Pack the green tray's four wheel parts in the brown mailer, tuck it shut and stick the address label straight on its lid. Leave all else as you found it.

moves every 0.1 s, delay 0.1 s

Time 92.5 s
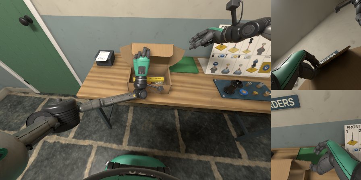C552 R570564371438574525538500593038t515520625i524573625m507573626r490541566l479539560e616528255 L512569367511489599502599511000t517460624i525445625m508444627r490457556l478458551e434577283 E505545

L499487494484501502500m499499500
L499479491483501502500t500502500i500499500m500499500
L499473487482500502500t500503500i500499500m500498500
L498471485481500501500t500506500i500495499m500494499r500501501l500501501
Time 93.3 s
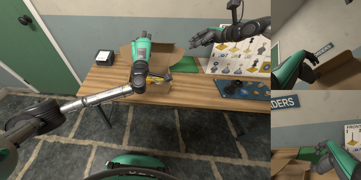C552 R570564371438574525538500593038t515520625i524573625m507573626r490541566l479539560e616528254 L510554358512538592502592462035t515478624i525428625m507428626r490459561l479460555e422575282 E505545

L494487498482499492500t500502500m500499500r500501505l500501504
L493490501482499491500l500500504
L492490503483499491500l500500502
L489489505483499490500i499500500r500500501
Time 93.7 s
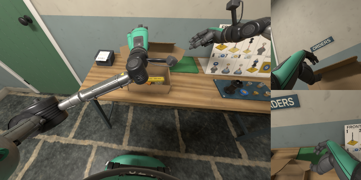C552 R570564371438574525538500593038t515520625i524573625m507573626r490541566l479539560e616528254 L507550357517558580513579440038t515480624i524427625m507427626r490460565l478461559e424574283 E505545

L486486507484500489500
L482483509484500489500
L479482512484501489500e496489507
L477482514484502488500
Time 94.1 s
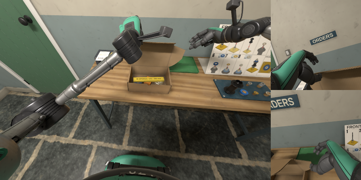C552 R570564371438574525538500593038t515520625i524573625m507573626r490541566l479539560e616528254 L500545360527572564523560423038t515480624i523427625m507427626r490460566l478461559e424571285 E505545

L474486516485503487500
L473492517485503488500
L471503519485504488500
L470513521485505488500
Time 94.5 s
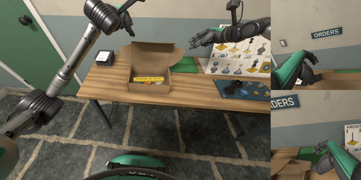C552 R570564371438574525538500593038t515520625i524573625m507573626r490541566l479539560e616528254 L490542367543578546527537411038t515480624i523427625m507427626r490460566l478461559e421569286 E505545

L469526524485506488500
L468533525485507489500
L470537524486507490500
L472535522488506491500
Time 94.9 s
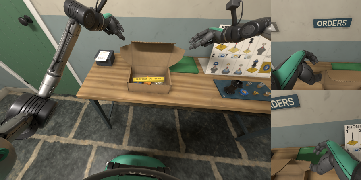C552 R570564371438574525538500593038t515520625i524573625m507573626r490541566l479539560e616528254 L479554376558578524522513403038t515480624i523427625m507427626r490460566l478461559e416570283 E505545

L477531519490505492500
L481524515492504493500
L489514509
L496505503499501499500
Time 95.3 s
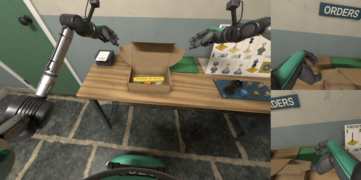C552 R570564371438574525538500593038t515520625i524573625m507573626r490541566l479539560e616528254 L471565382566574511517500401038t515480624i523427625m507427626r490460566l478461559e415571282 E505545

hold
hold
hold
hold
R493508501t500506500i500495500m500494500 L505506501t500495500i500504500m500506500
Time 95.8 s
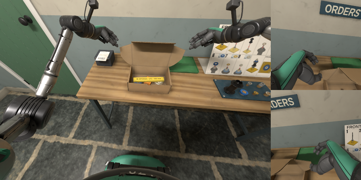C552 R570564371438574525538500593038t515520625i524573625m507573626r490541566l479539560e616528254 L471565382566574511517500401038t515480624i523427625m507427626r490460566l478461559e415571282 E505545

R486515502500499500500 L511512502
R482521503t500506500i500495500m500494500 L515518501t500495500i500504500m500506500
R483520503t500505500i500495500m500494500 L516519500t500495500i500504500m500506500
R485518501t500505500i500495500m500494500 L514517499t500496500i500504500m500506500
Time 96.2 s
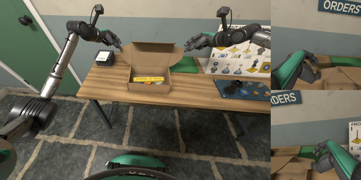C552 R564571372438574525537500593024t515527625i524567625m507566626r490541566l479539560e614530257 L477571383566574511516500401025t515474624i523432625m507434626r490460566l478461559e418573282 E505545

R488512500t500505500i500495500m500494499 L511512499t500496500i500504500m500506500
R493507500t500505500i500495500m500494499 L506506499500499500500t500496500i500504500m500506500
R497502500500502500500t500505500i500495500m500494500 L503503499500498500500t500496500i500504500m500506500
R499500499t500505500i500495500m500495500 L501501499500498500500t500495500i500505500m500506500
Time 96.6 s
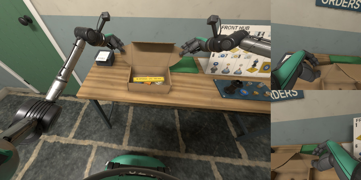C552 R561575372438574525538500593011t515533625i524560625m507558625r490541566l479539560e613531259 L480574383566574512518500402014t515469625i523437625m507442626r490460566l478461559e419575281 E505545

R499500498500503501500t500505500i500495500m500495500e501496499 L501500498500498500500t500495500i500505500m500506499
Rt500506500i500495500 L500500498500498500500t499495500i500505500m500506499
R499500499500502500500t500504500i500494500m499500500 L500500499500497499500t499495500i500505500m500501500
R499500499500502500500t500502499i499497500m499498499 L500500499500497499500t500500499i500505500
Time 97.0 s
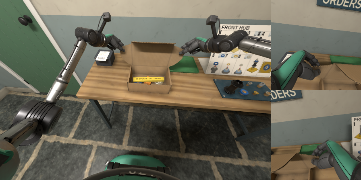C552 R560575372439574528541500591002t515538625i524554626m507556626r490541566l479539560e613530258 L480574382566574514521500402004t515464625i523443625m507446626r490460566l478461559e419575281 E505545

R499501499500503501500t501508497i499498498m499494497l500500499 L501500499500497500500i500505500e497500498
R498502496501506502500t501514495i498496497m499490496r500500497l501500497 L501501496500495499500t500497499i500501500m499503499
R497502492501510503500t502518493i498494497m499489495 L501500492501491497500t500490498i499502499m499506498r500500499
R496502488502513504500t502517494r500500497l501501497 L502501488502487495500t501484496i499504498m499509496r500500497l501499498
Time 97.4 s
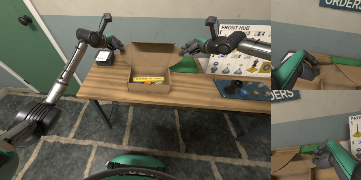C552 R560575371440572534548500588000t514540624i523552624m506555626r490541563l479539558e614531257 L480575381566572520529500404001t515463624i523447625m506446626r490460566l478461559e419577278 E505545

R494503486502515505500r500500497l501500497 L503502486502484494500t502482494i499506497m499511494
R492503485503517505500t503515494l500500498 L505502485503483494500m499512493r500500497l501499497
R490504485504518505500r499500497l500500498 L507502484503482494500m499513493r500500497
R488504486505518505500 L509502484503482494500r500500497l500500498
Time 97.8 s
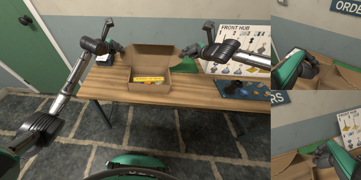C552 R558575366445566551567499574000t514540624i523552625m505555626r490540560l479539555e616535253 L480575376565566539551501414000t514460624i523448624m506445626r490460562l479460556e421585271 E505545

R486504486505518506500m500489495r500501497l500501498 L511502484504483494500r500500497l500500498
R485504488505517505500e493509510 L513502485504483494500
R485504489505517505500 L514503486504483495500t503485494i498507497r500499497l500499498
R484504490505518504500t501516494i499493497m500492497r500501498l500501499 L515503487505482495500m499510495l500499498e524511489
